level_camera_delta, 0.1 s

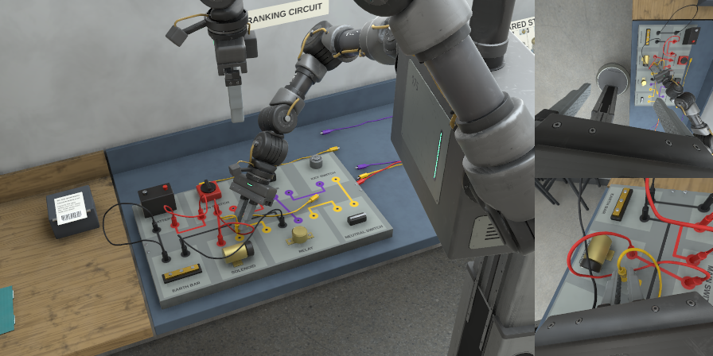R -128 1063 1133, -41 76 -50, -77 0 64, 12. L -86 546 904, 0 100 0, -12 0 99, 110. Base. Camera 1135, -3 63 78, 100 5 0

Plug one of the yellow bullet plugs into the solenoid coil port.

R501502499500500500488 L500500500 B500500500
